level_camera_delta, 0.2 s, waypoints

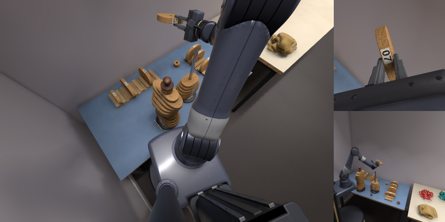R 47 392 643, -70 17 70, 12 -93 34, 21. Base. Camera 876, 0 91 42, 100 0 0

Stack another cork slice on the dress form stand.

R580500440519485496479 B500501500
